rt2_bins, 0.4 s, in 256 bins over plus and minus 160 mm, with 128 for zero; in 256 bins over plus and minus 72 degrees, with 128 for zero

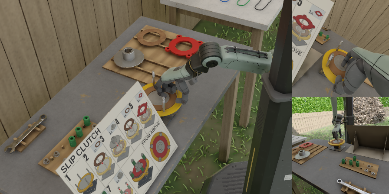R 92 393 95, -11 9 -99, 61 79 0, 22, tips 22 28 129, 22 85 131, 8 52 89, -13 48 85. Base. Camera -979 540 1149, 72 -3 -69, -11 -99 -6

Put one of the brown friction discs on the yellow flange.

0 128 128 180 128 128 128 206 128 128 128 128 128 128 128 128 128 128 128 128 128 128 128
